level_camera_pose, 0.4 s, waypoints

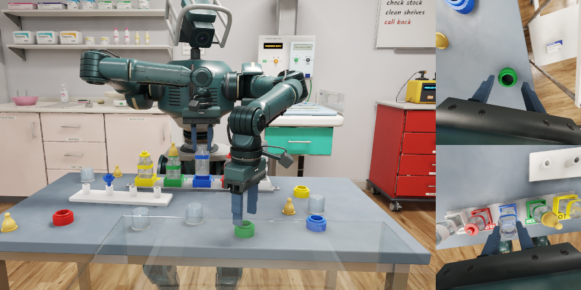R -47 220 948, 1 100 0, -100 1 -2, 33. L 62 305 652, 1 100 1, -53 1 -85, 58. Base. Camera 354, 0 22 98, 100 -1 0
R488555487501600500400501498033 L516576413501600501447501415058 B500500500

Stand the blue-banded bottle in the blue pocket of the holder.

R488562487501600500400501497026 L516584413
